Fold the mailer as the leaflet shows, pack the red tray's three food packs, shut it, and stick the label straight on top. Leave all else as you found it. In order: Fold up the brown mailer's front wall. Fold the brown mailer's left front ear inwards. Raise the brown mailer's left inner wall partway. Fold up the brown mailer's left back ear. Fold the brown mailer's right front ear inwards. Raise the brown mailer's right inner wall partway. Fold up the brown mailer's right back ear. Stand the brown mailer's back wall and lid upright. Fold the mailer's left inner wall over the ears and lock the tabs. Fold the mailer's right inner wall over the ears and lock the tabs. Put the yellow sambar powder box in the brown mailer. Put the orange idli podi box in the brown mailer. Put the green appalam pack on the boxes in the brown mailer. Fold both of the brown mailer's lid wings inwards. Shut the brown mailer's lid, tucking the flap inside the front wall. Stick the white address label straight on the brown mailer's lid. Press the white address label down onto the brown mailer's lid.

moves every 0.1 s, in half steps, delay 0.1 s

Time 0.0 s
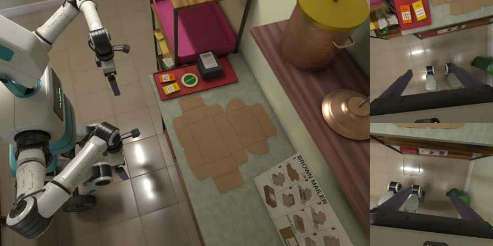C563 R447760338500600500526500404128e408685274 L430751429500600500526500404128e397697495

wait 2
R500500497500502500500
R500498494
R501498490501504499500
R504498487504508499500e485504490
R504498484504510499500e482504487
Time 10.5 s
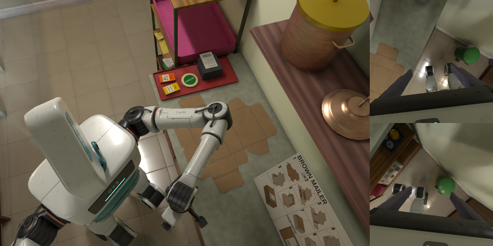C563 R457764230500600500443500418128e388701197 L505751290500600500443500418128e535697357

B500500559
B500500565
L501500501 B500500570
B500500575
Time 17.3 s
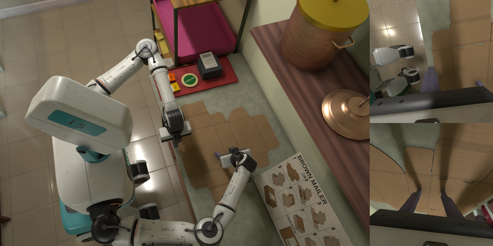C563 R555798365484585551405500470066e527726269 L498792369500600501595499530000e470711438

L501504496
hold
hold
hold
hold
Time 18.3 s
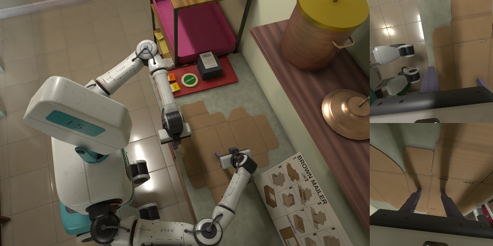C563 R555798365484584552405500470066e527727269 L498792368501600500595499530000e471712436

L506514500e503498497
L506526500
L504532499499498501500
L504532499
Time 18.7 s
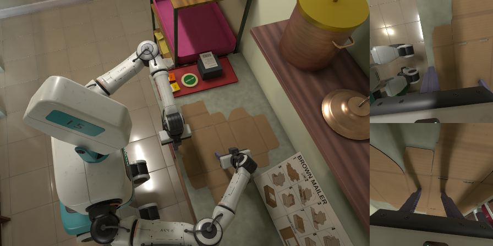C563 R555798365484584552405500470066e527727269 L499795367500600500595499530000e472712436

L506530500
L507524501
L517514506
L524506510
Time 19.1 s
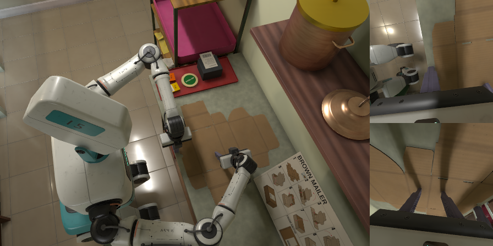C563 R555798365484584552405500470066e527727269 L499800367500600500595500531000e473715435

L523502509500500497500
L520494509503498492500
L521486507506498483500
L520476503507500473500
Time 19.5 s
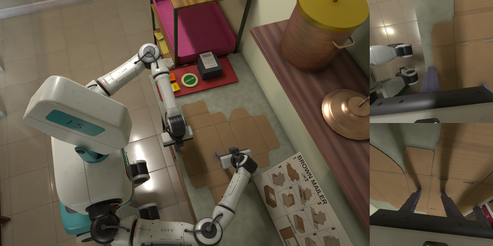C563 R556798366484584552404500471066e527727269 L501800368502600501595498531000e473715435

L523468503507500468500
L527466504510500465500
L534466509512500463500
L541468510510500465500e497466489
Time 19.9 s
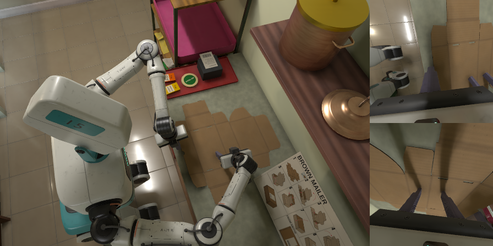C563 R556798366485584552404500471066e527727269 L502795369520598507593479530000e472709434

L548472512504500476500
L556480515
L565486523490500504500
L562492529479500515500
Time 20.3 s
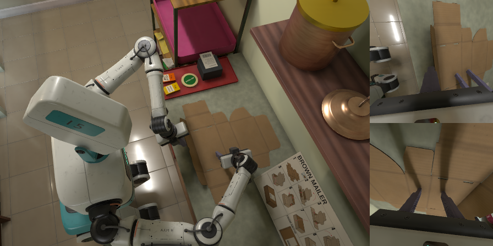C563 R556798366485584552404500471066e527727269 L510788371534593510589464529000e471704434

L559500532474500520500
L558510533474502520500
L554522531476502518500
L546532530476502515500
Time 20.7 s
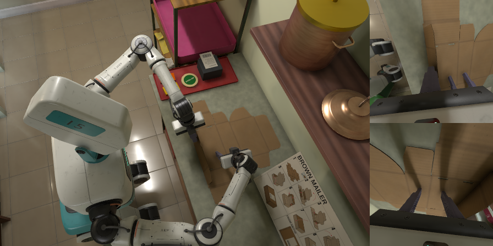C563 R556798366485584552404500471066e527727269 L522788376520598491593484532000e465711442

L537544526483502514500
L524548521493508510500
L491532523510534501500
L463518528523564495500e491488506
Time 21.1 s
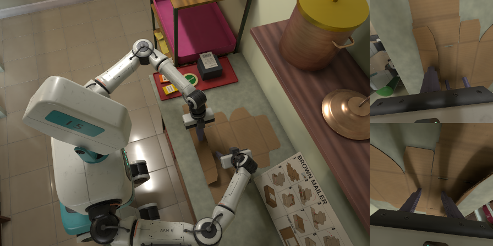C563 R556798366485584552404500471066e527727269 L527792379511597479596494527000e466719444

L443512531530578493500
L440502528530580490500
L443496528530582490500
L447502535528582492500
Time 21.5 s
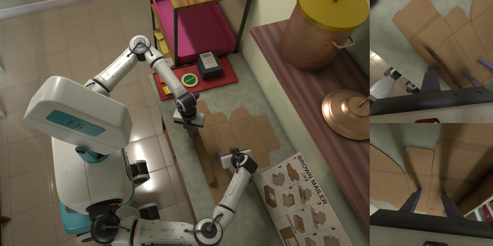C563 R556798366484584552404500471066e527727269 L516792384512599493594487469000e462715446

L456512541528582492500e469488522
L463520545527582490500e464494524
L469524548527580490500e459500527
Re500508506 L476524549526574492500
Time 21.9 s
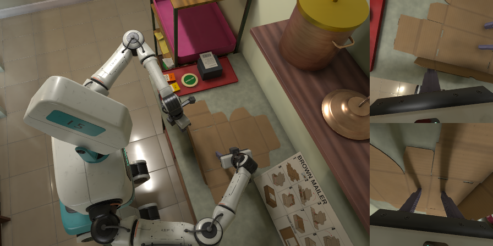C563 R556798366484584552404500471066e527727269 L507794391518598504563491423000e455713451

L510514547516548496500
L546504544
L565494526499502510500
L569482505494498520500
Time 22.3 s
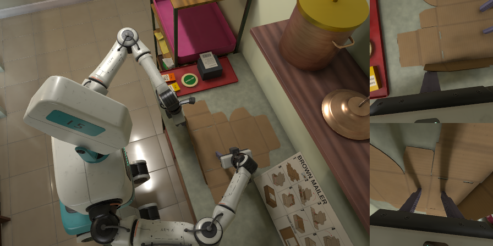C563 R556798366485584552404500471066e527726269 L508797401525597508531500405000e449714455

L567480482491498528500
L555484465490500532500
L541494454488500531500
L529500446490500530500
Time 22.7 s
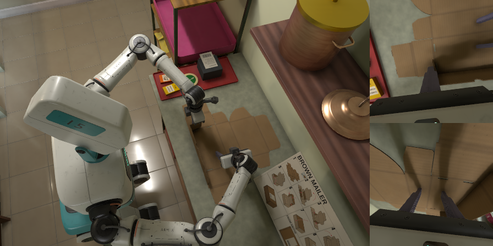C563 R556798366485584552404500471066e527726269 L522793397502600501531500405000e462713446

L510506442491500525500
L495510443493500521500
L482514456494498517500
L476512464496498510500
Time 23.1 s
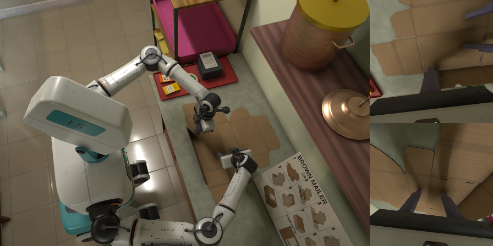C563 R556798366485584552404500471066e527726269 L523794385484599495531500405000e474717434

L485508479
L497504494499500501500
hold
L501504501
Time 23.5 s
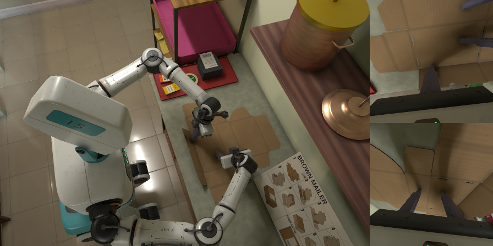C563 R556798366485584552404500471066e527726269 L520795381481598494531500405000e476718432

L507504504
L537500520500500497500
L568498537503500494500
L579498549504500493500e514496475
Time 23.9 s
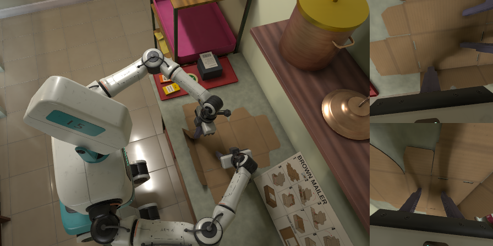C563 R556798366485584552404500471066e527726269 L525794384482598494531500405000e476718431

L572498556503502492500
L545498571503502492500
L509500584503500492500
L482504590503500492500
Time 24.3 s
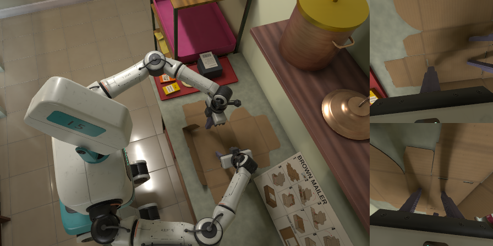C563 R556798366484584552404500471066e527727269 L537793397487599496530500405000e478718429

L468504587501500493500
L461506583501500493500
L460508582503500494500
L460508582503502494500
